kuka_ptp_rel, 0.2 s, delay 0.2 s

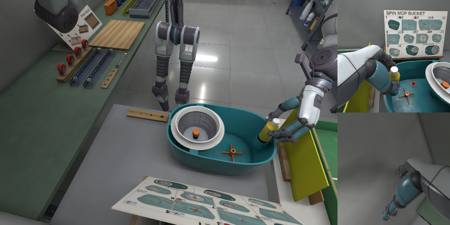R joints 74 14 -27 119 10 -102 99, 727 -32 779, 68 60 -43, 70 -71 11, 119, tips 21 -14 152, 30 130 154, 6 130 155. L joints 34 98 -61 105 126 -6 4, 526 575 236, 19 -50 -85, -94 -34 -1, 31, tips 22 -31 153, 34 -81 155, 9 -83 154. Torso joints 553. Camera 973 386 749, -57 -26 -78, -38 92 -2

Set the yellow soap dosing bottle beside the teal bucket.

L: PTP_REL {A1 0.58, A2 -0.45, A3 -0.83, A4 -0.31, A5 0.33, A6 0.16, A7 -0.67}
L: GRIP(16.5)
